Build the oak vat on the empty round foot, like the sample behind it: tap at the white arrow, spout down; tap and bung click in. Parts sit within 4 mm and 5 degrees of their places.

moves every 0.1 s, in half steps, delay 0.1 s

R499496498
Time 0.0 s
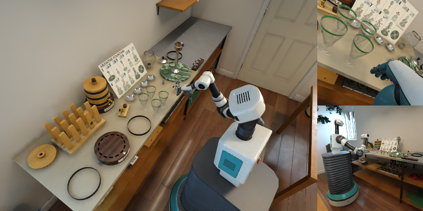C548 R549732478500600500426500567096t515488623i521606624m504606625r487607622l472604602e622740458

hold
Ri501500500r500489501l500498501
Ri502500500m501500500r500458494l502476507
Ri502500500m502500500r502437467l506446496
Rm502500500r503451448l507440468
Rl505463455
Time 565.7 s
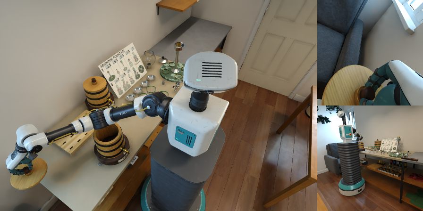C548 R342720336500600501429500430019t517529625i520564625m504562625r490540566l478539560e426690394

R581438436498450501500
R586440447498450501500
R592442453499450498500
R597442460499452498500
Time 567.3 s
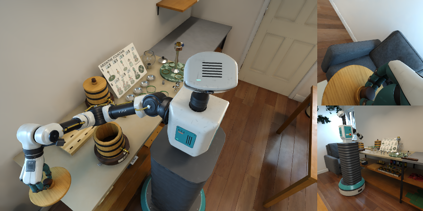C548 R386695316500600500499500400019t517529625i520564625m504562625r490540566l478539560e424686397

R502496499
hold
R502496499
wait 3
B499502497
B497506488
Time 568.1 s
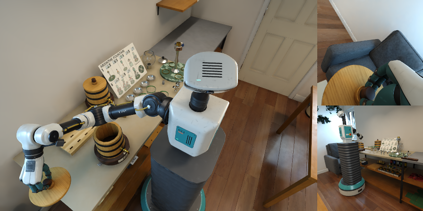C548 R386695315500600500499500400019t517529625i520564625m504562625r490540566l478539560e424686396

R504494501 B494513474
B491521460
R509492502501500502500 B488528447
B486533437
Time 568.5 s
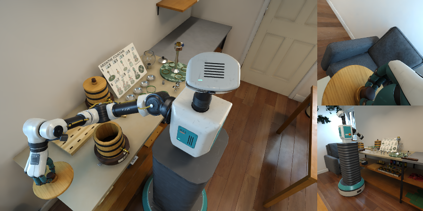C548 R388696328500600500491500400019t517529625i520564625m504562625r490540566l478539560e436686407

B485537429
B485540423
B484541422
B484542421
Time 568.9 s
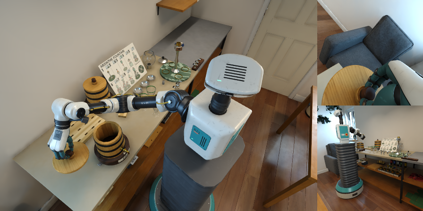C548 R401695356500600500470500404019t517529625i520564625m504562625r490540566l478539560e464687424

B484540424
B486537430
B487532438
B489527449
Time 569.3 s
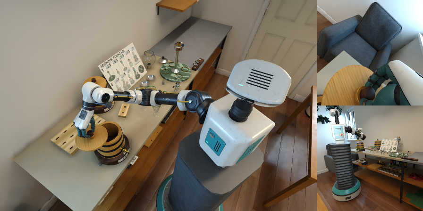C548 R420695381499600500451500413019t517529625i520564625m504562625r490540566l478539560e494686434

R498498499 B491520461
B494513474
B497506487
hold
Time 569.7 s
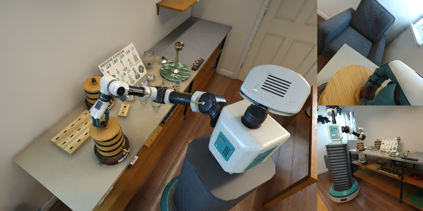C548 R430695392500600500443500418019t517529625i520564625m504562625r490540566l478539560e506686437

hold
hold
hold
hold
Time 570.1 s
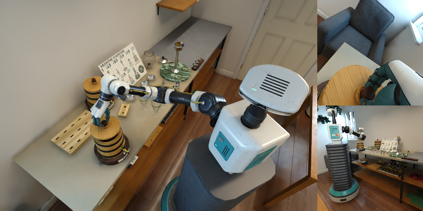C548 R429696393500600500442500418019t517529625i520564625m504562625r490540566l478539560e507686437

hold
hold
hold
hold
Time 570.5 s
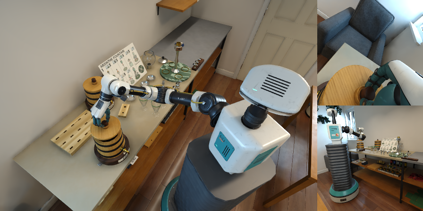C548 R430695392500600500442500418019t517529625i520564625m504562625r490540566l478539560e507686437

hold
R502502499
R502510499
R502510501
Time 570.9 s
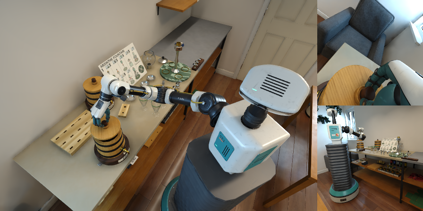C548 R430696392500600500442500418019t517529625i520564625m504562625r490540566l478539560e507687437

hold
R502494499
hold
hold
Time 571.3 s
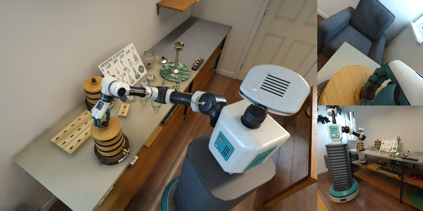C548 R429698393500600500442500418019t517529625i520564625m504562625r490540566l478539560e508687437

hold
R505504496501500502500
R507512496499500504500
R508518498499500504500
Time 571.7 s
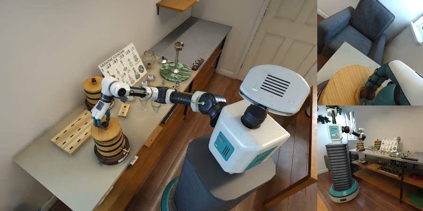C548 R430699392499600500442499418019t517529625i520564625m504562625r490540566l478539560e509687438

R506514498499500504500
R503514497499500504500
R503514497
R504510499500500500500
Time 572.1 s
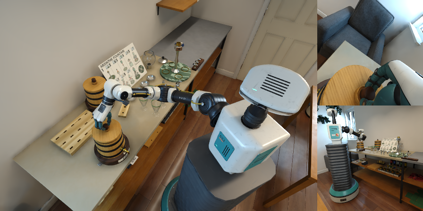C548 R430703392496600499442497419019t517529625i520564625m504562625r490540566l478539560e512687441

R504506501
R502504499503500497500
R501504498
R501504496503500497500
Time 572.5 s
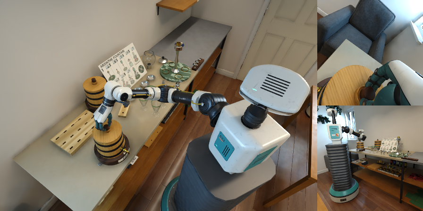C548 R430705392498600501442499418019t517529625i520564625m504562625r490540566l478539560e511689439

R501502498504500499500
hold
hold
Rt498502500i501498500m500499500
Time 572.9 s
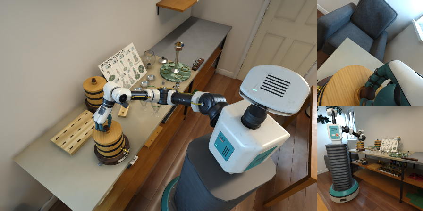C548 R430706392498600502442501418022t517527625i521565625m504563626r490540566l478539560e511690438

Rt499501500i500499500m500499500
Rt500499500i500501500m500501500
Rt500498500i499503500m500503500
R502498499t500496500i499504500m500505500
Rt499484499i500517500m501518499
Rt499483499i502516500m501518499
Ri503511500m502513500
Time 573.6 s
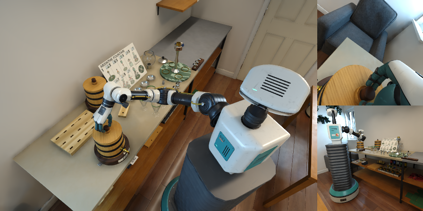C548 R430706392498600502442501418044t516517625i520577626m504576625r490540566l478539560e511690438

Rt499495500
R503496497i501501500
Ri501501500
hold
hold
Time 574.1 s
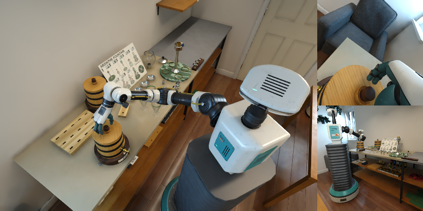C548 R430706392498600502442501418060t515509624i524584626m506584626r490540566l478539560e511690438

hold
R502494499
R502476499
R503458497
R515448487
R532450474
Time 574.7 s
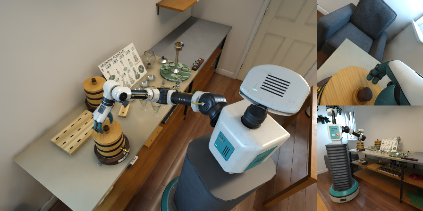C548 R430701392498600502442501418060t515509624i524584626m506584626r490540566l478539560e509688438

R552462457499500498500
R565476445
R572484441498500499500
R572484441498500499500
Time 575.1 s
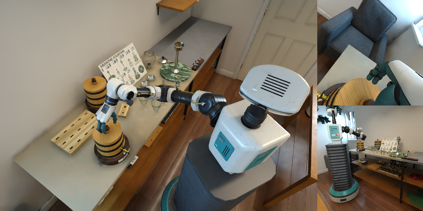C548 R441695383499600502442501419060t515509624i524584626m506584626r490540566l478539560e512686442

R574484440
R568484442498500499500
R555488452
R537490464
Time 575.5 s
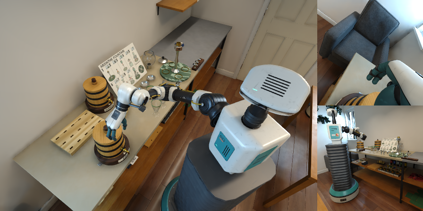C548 R455692372499600501442500419060t515509624i524584626m506584626r490540566l478539560e513688442

R521494479499500498500
hold
hold
hold
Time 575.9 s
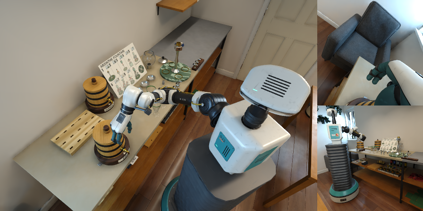C548 R459692369500600500442500419060t515509624i524584626m506584626r490540566l478539560e512690440

R501496496
R501496496
hold
hold
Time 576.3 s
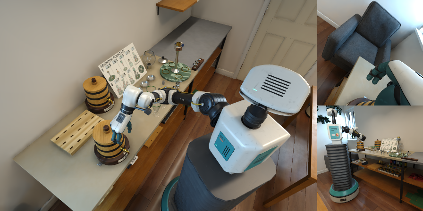C548 R459692369500600500442500419060t515509624i524584626m506584626r490540566l478539560e512690439

hold
hold
hold
hold
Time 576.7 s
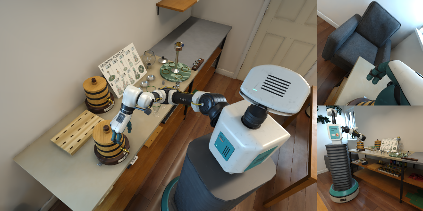C548 R459692369500600500442500419060t515509624i524584626m506584626r490540566l478539560e512690439

hold
hold
hold
hold
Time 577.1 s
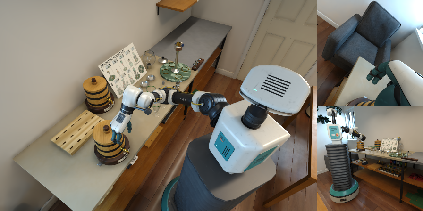C548 R459692369500600500442500419060t515509624i524584626m506584626r490540566l478539560e512690439

done
